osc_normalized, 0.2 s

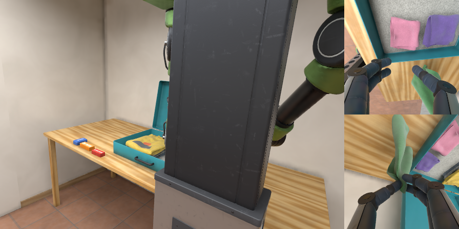R 600 160 328, 35 19 -92, -51 86 -2, 0, tips 0 -6 141, 12 9 144, -12 11 145. L 479 399 251, 0 -21 -98, 98 -20 5, 41, tips 0 30 146, 12 -28 147, -12 -29 147. Base. Camera -518 -147 636, 81 54 -23, 57 -82 6

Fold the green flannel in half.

[-0.056, -0.080, -0.110, -0.024, 0.034, -0.018, 0.99, 0.000, 0.000, 0.000, 0.000, 0.000, 0.000, 0.000, 0.000, 0.000, 0.038, -0.016, -0.006, 0.010, 0.002, 0.000, 0.35, 0.000, 0.000, 0.000, 0.000, 0.000, 0.000, 0.000, 0.000, 0.000, 0.000, 0.000, 0.000]
